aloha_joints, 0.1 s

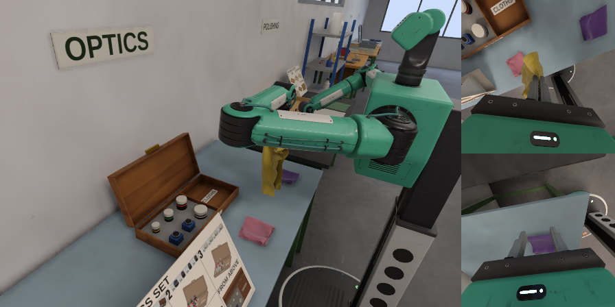R joints 94 78 -125 116 -98 56 -52, 432 -414 137, 1 14 -99, -100 0 -1, 50. L joints 93 31 -90 124 -87 89 -122, 430 67 343, 0 0 -100, -57 -82 0, 2. Torso joints 772. Base. Camera 155 1039 829, 38 -79 -48, -89 -46 6
[1.629, 0.549, -1.572, 2.164, -1.520, 1.562, -2.136, 0.02, 1.633, 1.360, -2.183, 2.021, -1.707, 0.975, -0.910, 0.45, 0.772, 0.000, 0.000, 0.000]

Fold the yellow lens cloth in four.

[1.550, 0.550, -1.644, 2.158, -1.633, 1.506, -2.139, 0.00, 1.640, 1.356, -2.190, 2.023, -1.707, 0.975, -0.905, 0.45, 0.772, -0.001, -0.001, -0.001]
